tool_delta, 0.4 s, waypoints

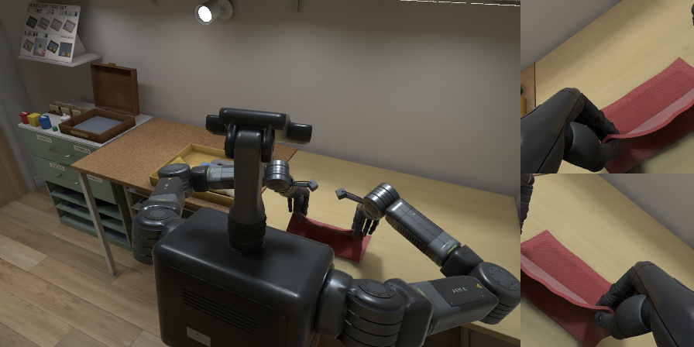R 293 756 846, -17 99 -2, 28 6 96, 0, tips 16 34 125, 22 48 125, 4 46 125, -12 47 122, -28 49 109. L 133 756 925, 11 98 -14, -51 -6 -86, 0, tips 16 -32 123, 22 -46 124, 4 -44 124, -12 -47 122, -28 -49 109. Base. Camera 1602, 0 54 84, 100 1 0

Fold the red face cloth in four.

R494531505519503504500t500520493i498490496m500495498r500500500l500500500 L497468505481503496500t501486496i498508497m501502499r500500500l500500500 B500500500
